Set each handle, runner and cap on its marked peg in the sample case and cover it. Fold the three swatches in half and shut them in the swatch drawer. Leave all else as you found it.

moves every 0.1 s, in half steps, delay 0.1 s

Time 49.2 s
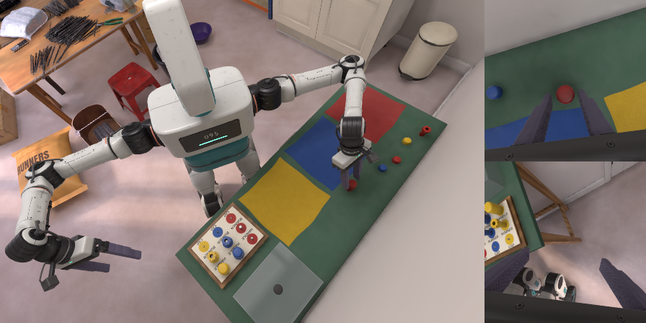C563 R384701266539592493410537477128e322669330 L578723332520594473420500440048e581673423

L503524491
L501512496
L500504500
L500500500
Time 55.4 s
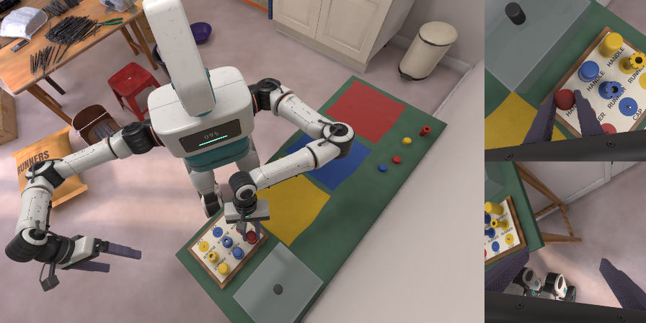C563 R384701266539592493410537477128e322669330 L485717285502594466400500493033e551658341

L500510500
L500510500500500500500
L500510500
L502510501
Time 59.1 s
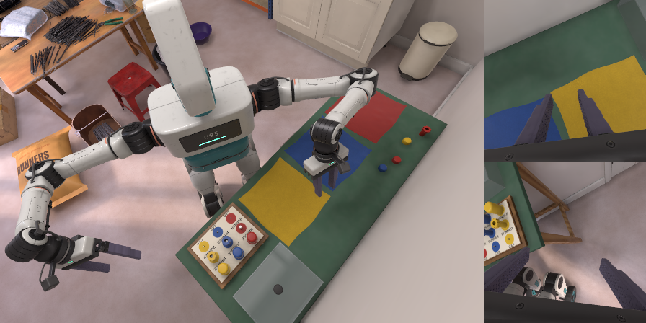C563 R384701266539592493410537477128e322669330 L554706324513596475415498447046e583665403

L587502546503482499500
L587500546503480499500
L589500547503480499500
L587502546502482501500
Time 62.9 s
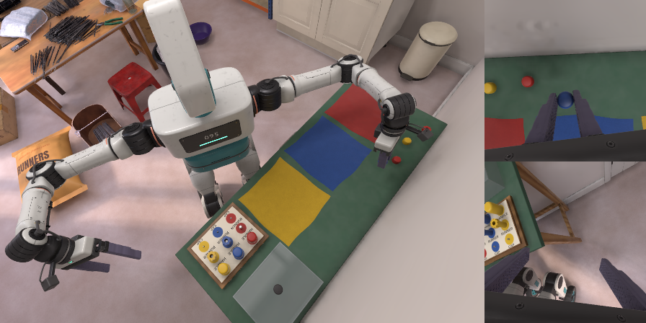C563 R384701266539592493410537477128e322670329 L599708344519597485436500423029e581672423

L408500467499514502500
L408500467499514502500
L408500467499516502500
L408500465499516502500
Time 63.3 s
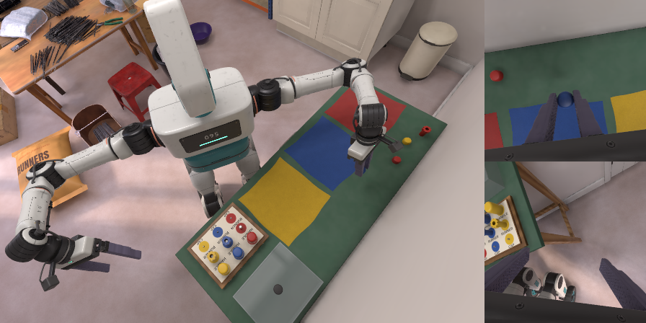C563 R384701266539592493410537477128e322670329 L579707337517597482428500431029e582671416

L410500466499516502500e503482450
L410502468500514500500e504482446
L410500468500514500500e503484439
L410502468501516503500
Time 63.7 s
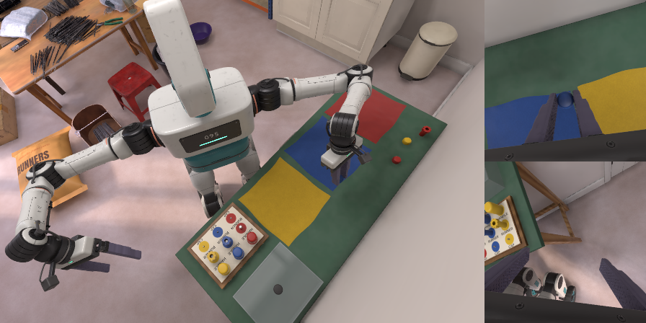C563 R384701266539592493410537476128e322670329 L558708329516597481420501440029e583668403

L408500465499516502500
L408500467499514502500
L410500468499514502500
L410500468499516502500
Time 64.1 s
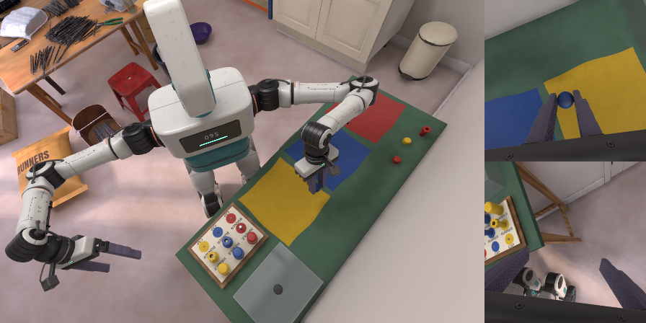C563 R384701266539592493410537477128e322670329 L538708322513597479414500449029e581664385

L408500467500516500500e474480418
L408500465500516500500e464474417
L410498466499514502500
L410500468499514502500
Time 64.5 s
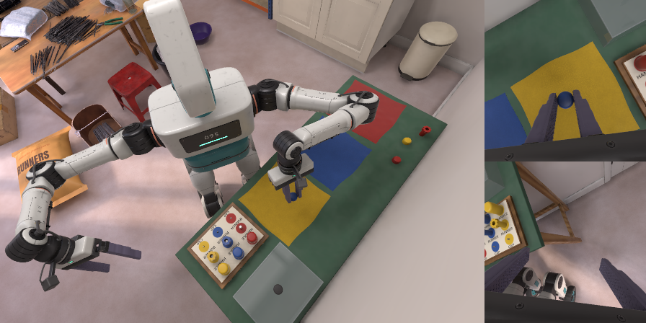C563 R384701266539592493410537477128e322670329 L517708314510597478409501459029e573660366

L408500467499516502500
L408500467499516502500
L410500468499514502500
L410500468498514499500
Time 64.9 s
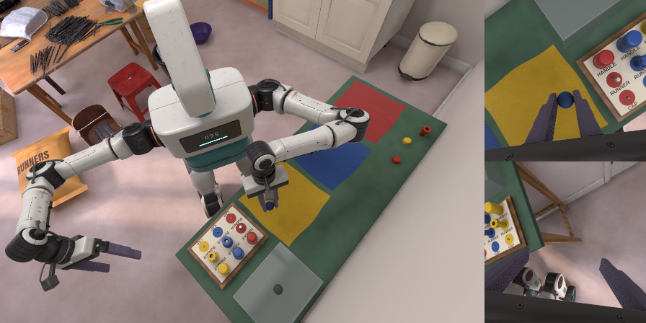C563 R384701266539592493410537477128e322670329 L499708308507597478405500469029e564658353

L410500466498516499500
L408500465499516502500
L410500468499514502500
L410500468497514501500
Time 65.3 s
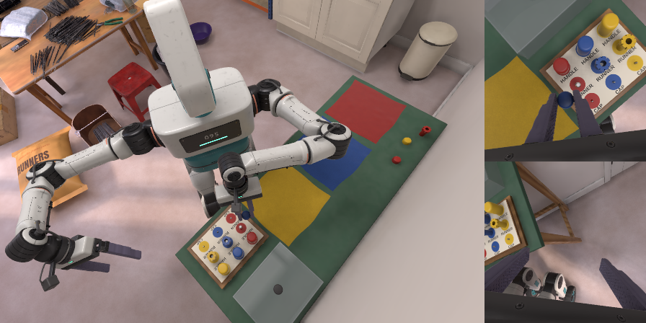C563 R384701266539592493410537477128e322670329 L476708299505597477402501481029e543655337

L410500468497516501500
L417504470499514502500
L428512474499512502500
L451528482
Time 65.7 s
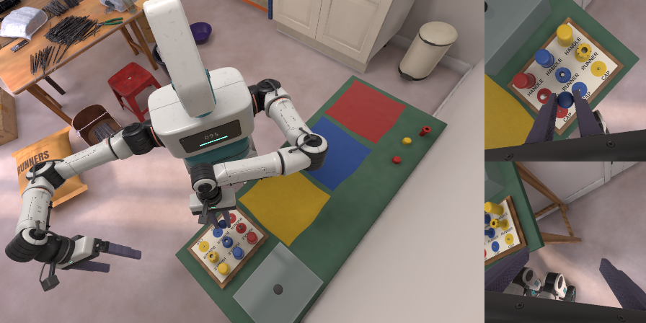C563 R384701266539592493410537477128e322670329 L460708294502597477400500491029e531655331

L472542490498504499500
L487544495
L496538499
L502530501
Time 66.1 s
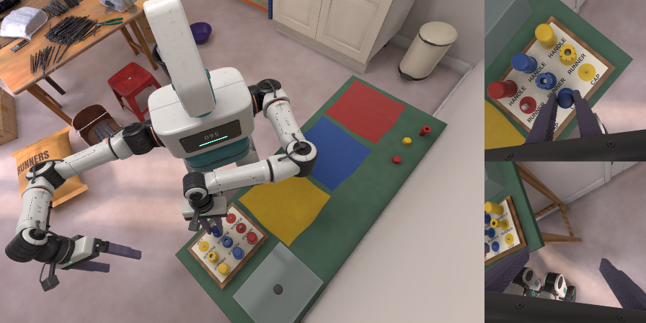C563 R384701266539592493410537476128e322670329 L454717291502597476400501494029e524658328

L502522501
hold
L500502500
hold
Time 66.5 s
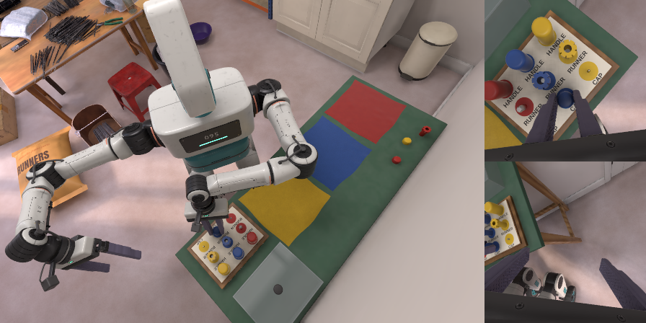C563 R384701266539592493410537477128e322670329 L454721291502597476400500493029e525661328

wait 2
L500502500
L501506498
L501510498
L500510500
L500510500
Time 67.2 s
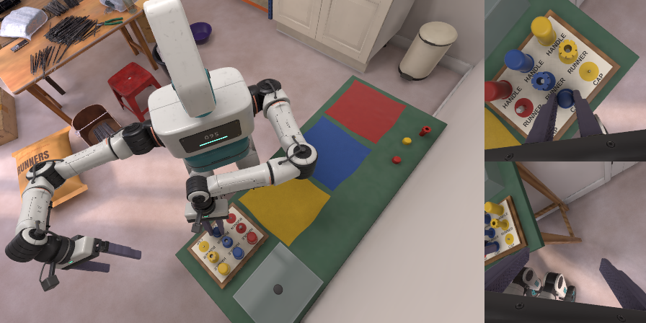C563 R384701266539592493410537477128e322670329 L454722291502597476400500493029e525662328

L500510500
L500510500
L500508500
hold
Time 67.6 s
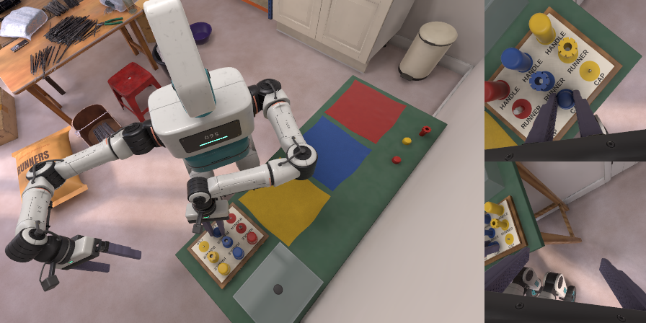C563 R384701266539592493410537477128e322670329 L454724291502597476400500493029e525663328

hold
L500502500500500500517
hold
hold
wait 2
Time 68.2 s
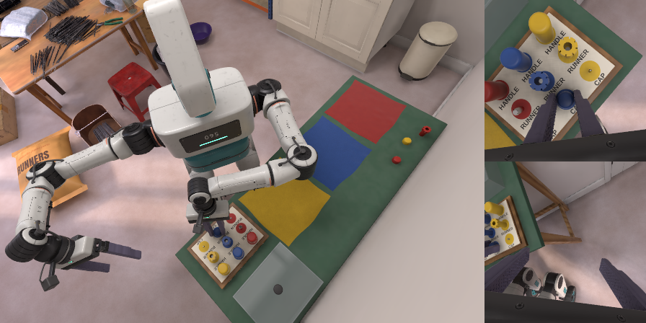C563 R384701266539592493410537477128e322670329 L454725291502597476400500493046e525663328

hold
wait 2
L499482502
L501462504
L499442508
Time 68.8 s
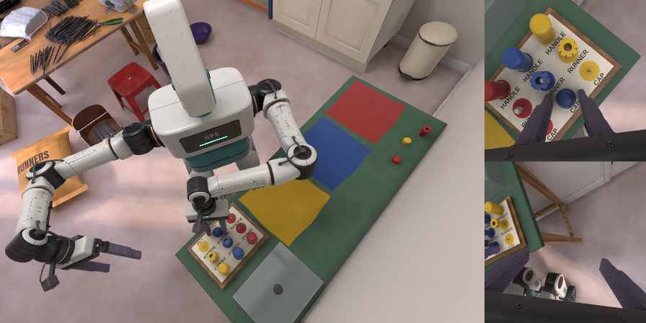C563 R384701266539592493410537477128e322670329 L454721292502597476400500493046e525661328

L503430510
L521430518500496500500
L547440528500492500500
L570466536500488500500
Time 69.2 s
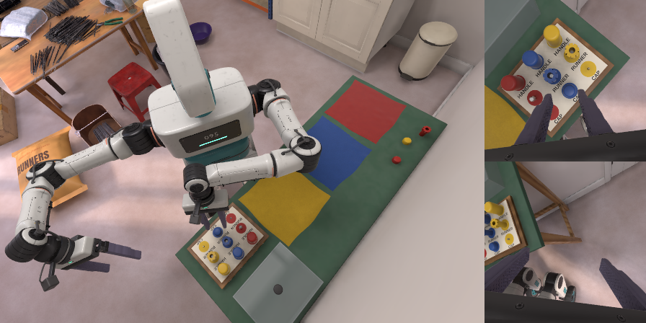C563 R384701266539592493410537476128e322670329 L459706296502597475400500491046e529653331

L583492541502486501500
L590502541503484499500
L593502542501484498500e577500545
L591502541500484500500e577502551
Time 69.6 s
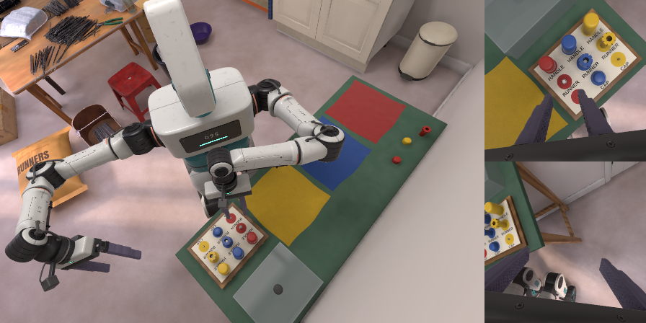C563 R384701266539592493410537476128e322670329 L479705305505597476402500479046e547653340

L591502541502482501500e576492561
L591502541503482499500e572484571
L591500543503484499500e567496573
L591500543501484498500e565512574
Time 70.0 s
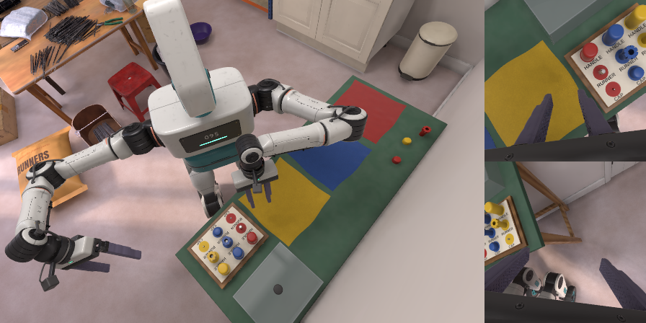C563 R384701266539592493410537476128e322670329 L499705314508597477406499467046e563652355

L591502541501484498500e559516579
L591502541503484499500e555518584
L591500543503484499500
L591500543501482498500
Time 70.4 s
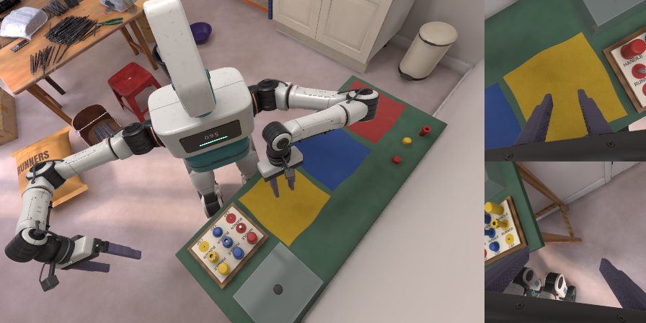C563 R384701266539592493410537476128e322670329 L520705324511597478410500455046e576657374

L591502541500482500500
L591502541500484500500
L591500541503484499500
L590500541503484499500
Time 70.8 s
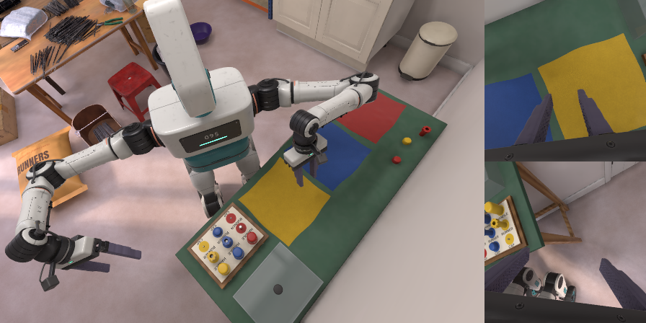C563 R384701266539592493410537476128e322670329 L540706333513597480417499444046e582664396

L589500543501484498500
L591502543501484498500
L591502541501482498500
L590500541501482498500
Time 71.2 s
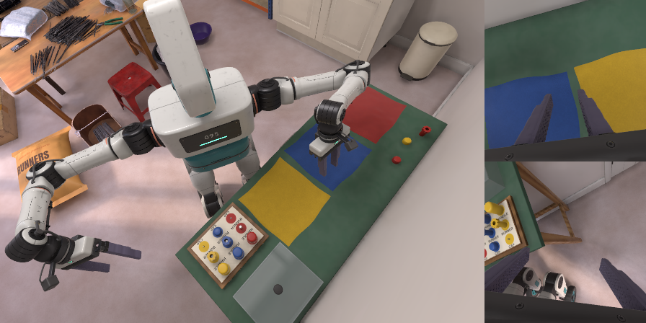C563 R384701266539592493410537476128e322670329 L560706343515597482425500434046e582670416

L591500541501484498500
L591500543500484500500
L591500543500484500500
L590500541501484498500
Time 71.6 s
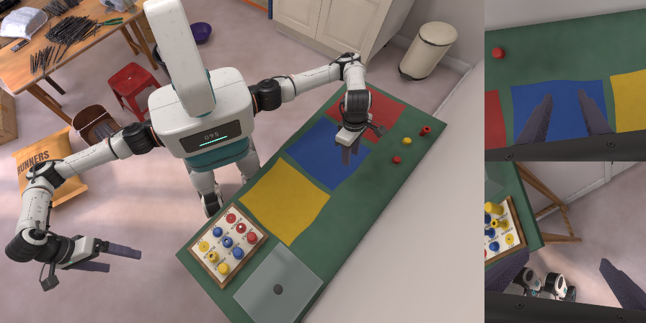C563 R384701266539592493410537476128e322670329 L581706352517597484433499425046e578674430

L590502541501482498500e486512533
L591502541501482498500e487512525
L591500543501484498500e489508519
L589500543501484498500e492504516
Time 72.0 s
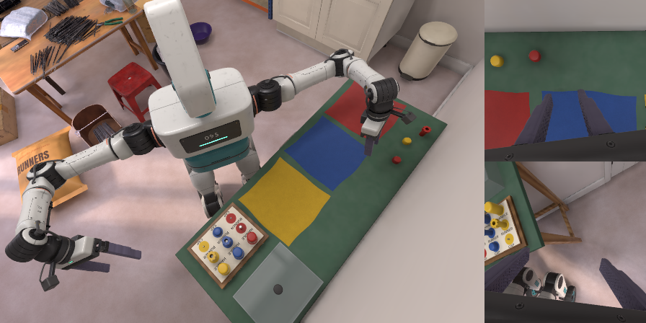C563 R384701266539592493410537476128e322670329 L601706362519597486444499417046e576676436

L590500541501484498500e495504509
L591500541501484498500e499502502
L591502541501484498500e501500498
L590502541501482498500
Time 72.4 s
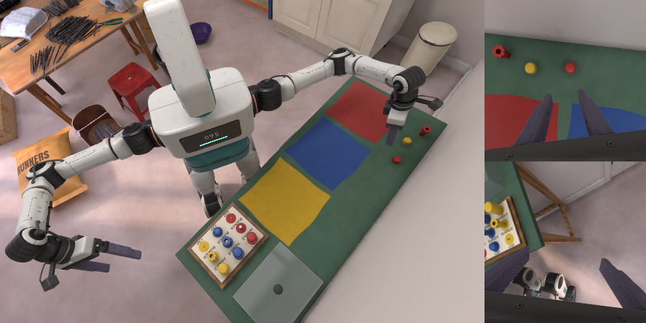C563 R384701266539592493410537476128e322670329 L621707372520597489454500411046e575676437

L588504538499484497500
L581526529499488497500
L568552518501490498500
L547566504
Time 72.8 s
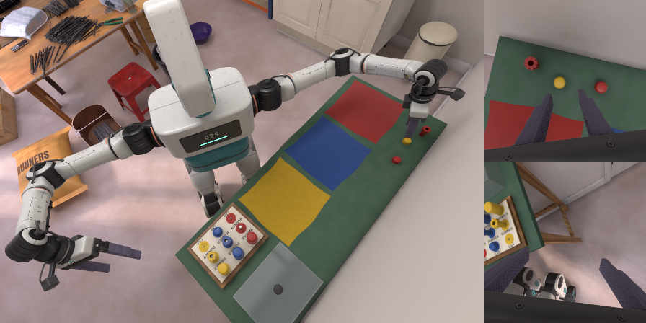C563 R384701266539592493410537476128e322670329 L639713379521597491464499407046e576675435

L527568495
L515560493
L511550493
L508538494
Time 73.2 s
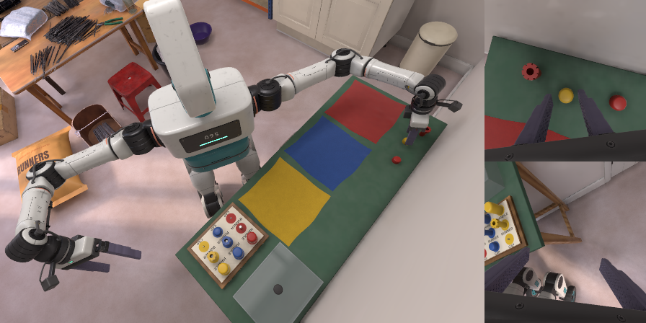C563 R384701266539592493410537477128e322670329 L643725378522597492464500407046e576675435

L506526496
L501514498
hold
hold
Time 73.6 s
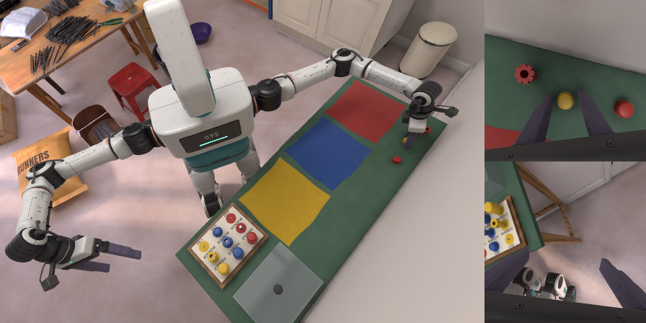C563 R384701266539592493410537477128e322670329 L644730378522597491464500407046e576675435

hold
L501498498500500500493
hold
L500500500
hold
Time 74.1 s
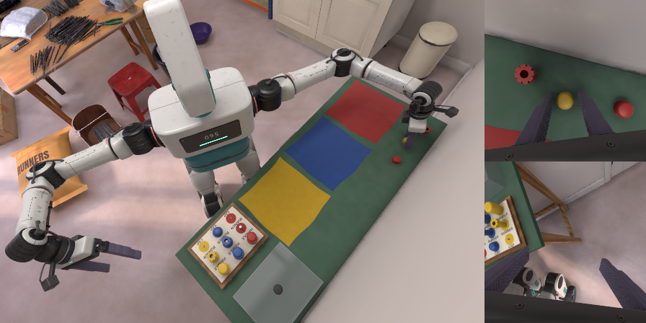C563 R384701266539592493410537477128e322670329 L644730377522597491464500407046e576675435

L500500500500500500493
L500500500
L500500500500500500493
hold
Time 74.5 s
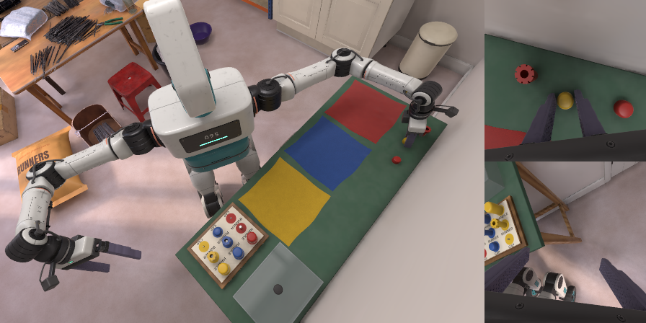C563 R384701266539592493410537476128e322670329 L644730378522597491464500407029e576675435

L500500500500500500493
hold
hold
L500500500500500500504
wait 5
L500484500
L500464500
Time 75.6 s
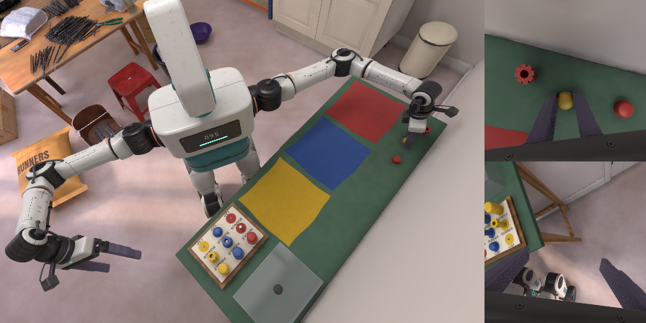C563 R384701266539592493410537477128e322670329 L644729378522597491464500407029e576675435

L501444498
L497430497
L481424489500502500500
L459430479500504500500e504502489
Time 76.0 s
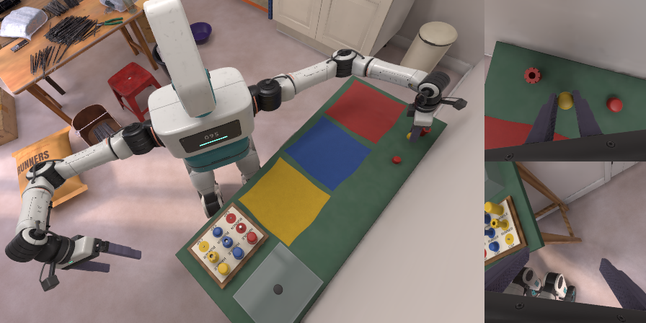C563 R384701266539592493410537477128e322670329 L643716377522597491464499407029e577674432

L437454469500508500500e500506500
L421482461502514501500e497506508
Re498500499 L413496458502516501500e497504509
L411500457499514502500e497502509
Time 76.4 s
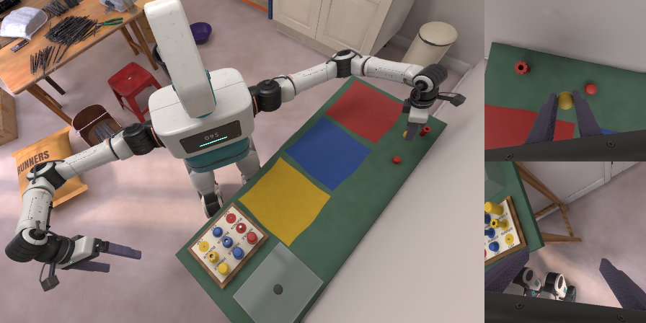C563 R384701266539592493410537477128e322671329 L631707371523597490458500409029e577675433

L412502456499514504500e499500504
L412504456499516502500e501500496
L412502456499516502500e503498492
L411500457499514502500e507496486
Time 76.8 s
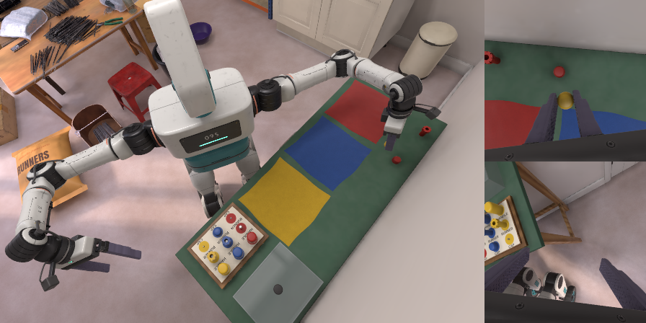C563 R384701266539592493410537477128e322670329 L609707360522597487447501415029e577675433

L411502457501514503500e509494480
L411502457501514503500e509492474
L412500456499516502500e512492466
L412500456499516502500
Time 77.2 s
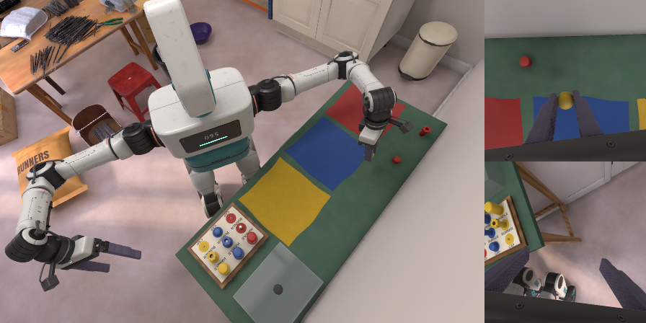C563 R384701266539592493410537477128e322670329 L589707350520597485438501422029e579673427

L414502456499514502500
L413502458499514502500
L411500457499514502500e509482439
L412498456499514502500e509478433
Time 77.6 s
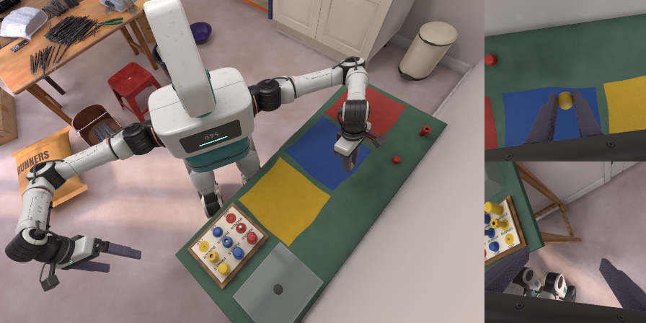C563 R384701266539592493410537477128e322670329 L569708341518597483430500429029e582670415

L414500456499516502500e505478427
L413502458499516502500e500476423
L413500458499514502500e496476418
L414498456500514500500
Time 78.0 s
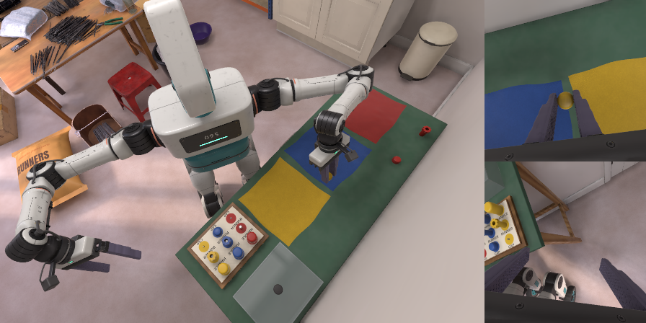C563 R384701266539592493410537477128e322670329 L552708332515597482423500436029e583666402

L414500456500516500500
L411500457499516502500
L411500457499514502500
L413500458499514502500
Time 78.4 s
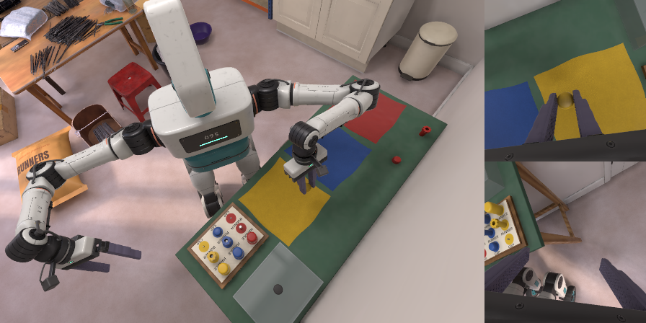C563 R384701266539592493410537477128e322670329 L530707322513597480415501447029e578661376

L413500458499514502500e459478419
L413500458499516502500
L412500456497516501500
L412502456497514501500
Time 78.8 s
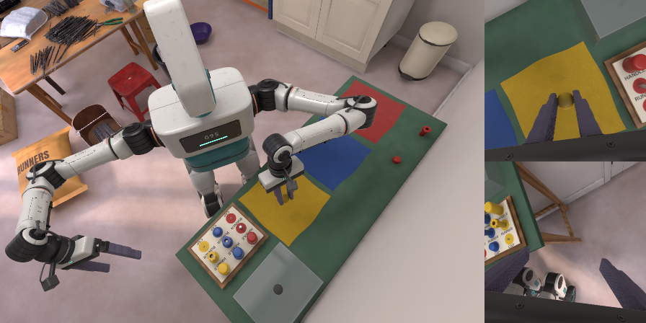C563 R384701266539592493410537477128e322670329 L510707312510597479410500457029e567657358

L413500458500514500500
L413500458500514500500
L413500458497514501500
L413500458497516501500
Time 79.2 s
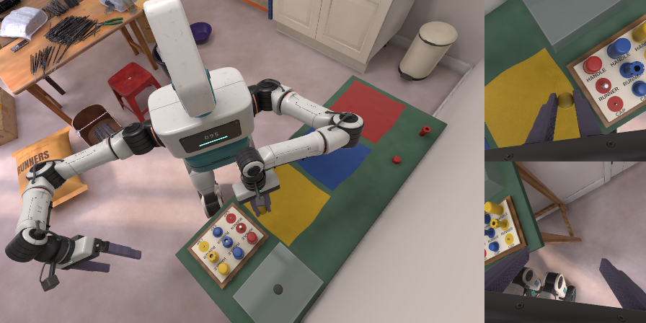C563 R384701266539592493410537477128e322670329 L491708302509597478406501467029e552655343

L413500458499516502500e427490455
L413500458499514502500e425490460
L411500457497514501500
L414500456497516501500
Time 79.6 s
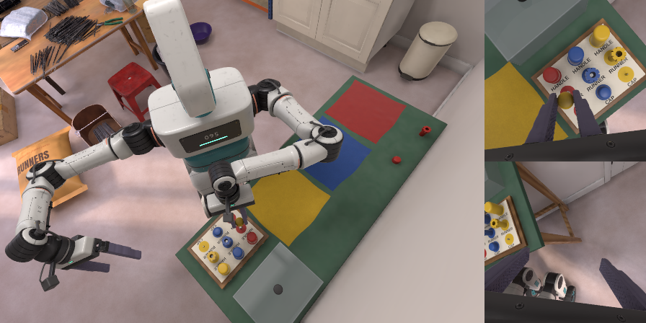C563 R384701266539592493410537477128e322670329 L471708293505597477403500477029e534653333

L414498456497516501500
L413500458498514499500
L421504461498512499500
L432510465499512502500
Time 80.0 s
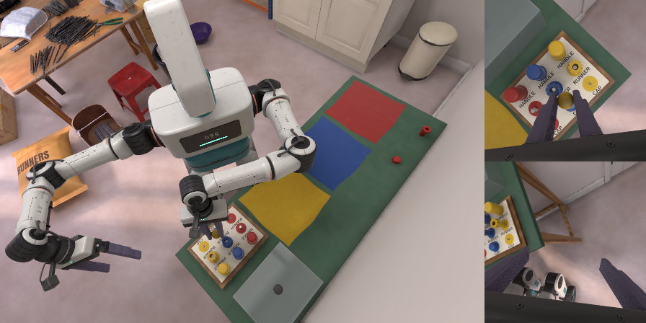C563 R384701266539592493410537477128e322670329 L452708284503597477401501488029e515653328

L454526475
L473542486497504501500
L488544493
L496538499
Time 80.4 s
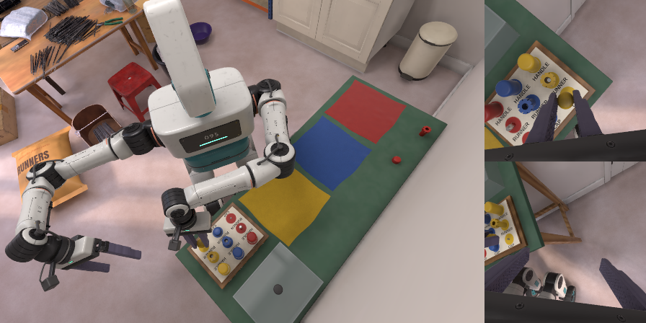C563 R384701266539592493410537476128e322670329 L442715279502597476400500494029e509657326

L500530500
L503522499
hold
L499502502
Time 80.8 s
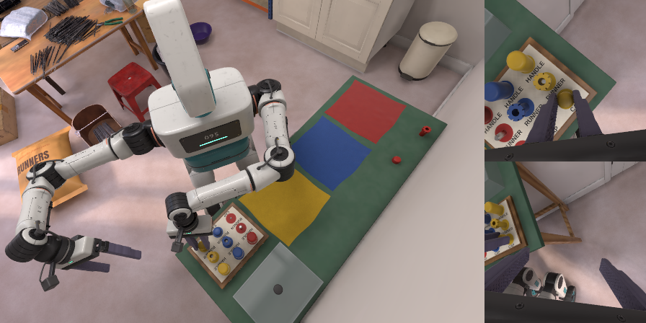C563 R384701266539592493410537476128e322670329 L442720279501597476400500494029e509660326

hold
L500500500
hold
L500502500
L500504500
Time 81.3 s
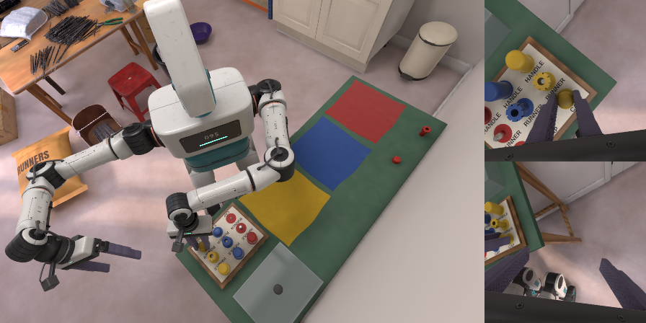C563 R384701266539592493410537477128e322670329 L442721279501597476400500494029e509660326

L500508500
L500510500
L500510500
L500510500
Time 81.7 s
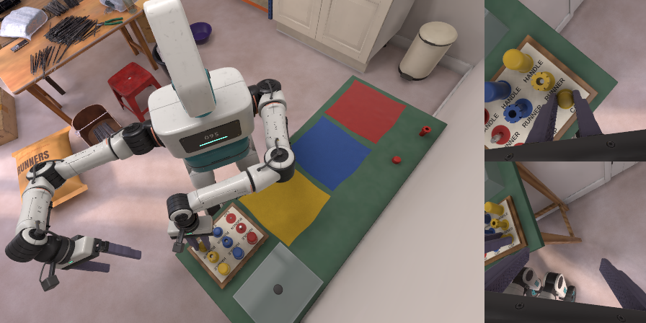C563 R384701266539592493410537477128e322670329 L442723279501597476400500494029e510661326

L501510498
L500510500
L500506500
hold
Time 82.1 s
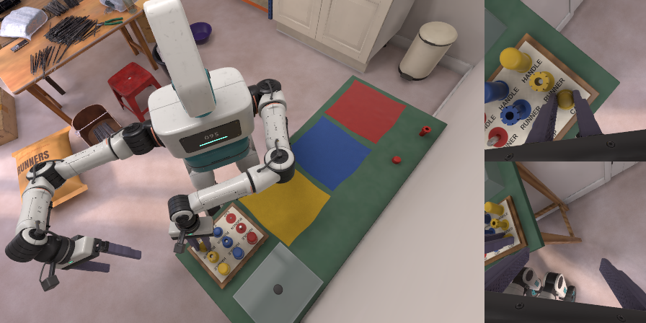C563 R384701266539592493410537477128e322670329 L442725279501597476400500493029e510662326

hold
L500502500500500500517
hold
hold
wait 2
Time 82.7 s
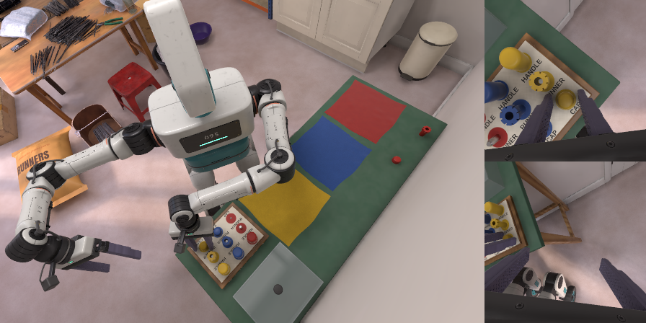C563 R384701266539592493410537477128e322670329 L442725279501597476400500494046e510662326

hold
L501482503
L501464504
L500444506
L503432510
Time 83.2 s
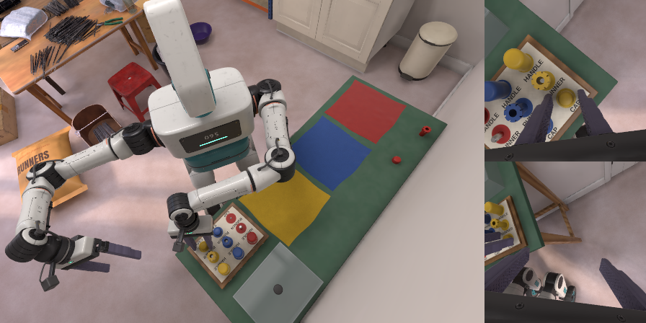C563 R384701266539592493410537477128e322670329 L442719280501597476400500494046e510658326

L521430518500498500500
L542438526500494500500
L565464532500490500500
L583490536501486498500
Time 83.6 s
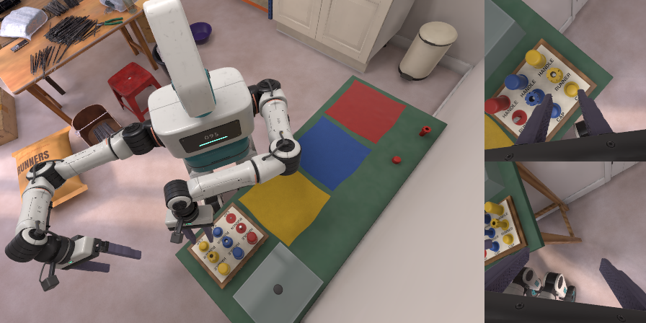C563 R384701266539592493410537476128e322670329 L447706283502597475400499492046e514652328

L590500539502486501500
L590502539502486501500
L590504539503486499500
L590504539503484499500
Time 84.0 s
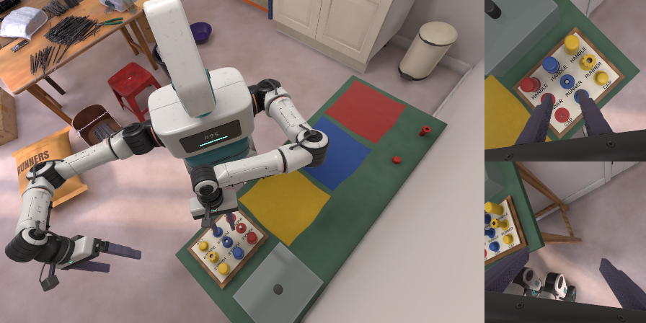C563 R385701266539592493410537476128e322670329 L469705293504597475402499480046e538652335

L590502539501484498500
L590500539501486498500
L588500538503486499500
L588502538502486501500
